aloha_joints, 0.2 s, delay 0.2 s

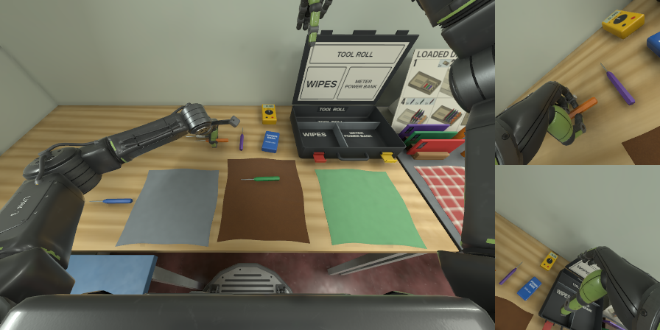R joints 109 23 -68 68 -111 97 -140, 599 -138 371, 0 0 -100, 100 0 0, 96, tips 15 -12 123, 21 106 124, 4 106 125, -13 107 122, -28 104 102. L joints 70 33 -77 92 40 -73 64, 587 125 18, 2 -1 -100, -100 -3 -2, 4, tips 18 -33 106, 18 -59 108, 6 -44 65, -10 -42 58, -22 -41 53. Torso joints 342. Base. Head 0 52. Camera 99 0 504, 61 0 -79, 0 -100 0
[1.218, 0.571, -1.351, 1.609, 0.693, -1.272, 1.114, 0.04, 0.018, -0.033, 0.106, 0.018, -0.059, 0.108, 0.006, -0.044, 0.065, -0.010, -0.042, 0.058, -0.022, -0.041, 0.053, 1.907, 0.406, -1.195, 1.184, -1.931, 1.686, -2.439, 1.00, 0.015, -0.012, 0.123, 0.021, 0.106, 0.124, 0.004, 0.106, 0.125, -0.013, 0.107, 0.122, -0.028, 0.104, 0.102, 0.342, 0.000, 0.000, 0.000, 0.002, 0.909]

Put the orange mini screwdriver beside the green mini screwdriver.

[1.240, 0.574, -1.336, 1.622, 0.716, -1.300, 1.102, 0.01, 0.018, -0.035, 0.105, 0.019, -0.055, 0.106, 0.006, -0.044, 0.065, -0.011, -0.042, 0.058, -0.021, -0.040, 0.053, 1.907, 0.406, -1.195, 1.183, -1.931, 1.685, -2.439, 1.00, 0.015, -0.012, 0.123, 0.021, 0.106, 0.124, 0.004, 0.106, 0.125, -0.013, 0.107, 0.122, -0.028, 0.104, 0.102, 0.342, 0.000, 0.000, 0.000, 0.002, 0.909]
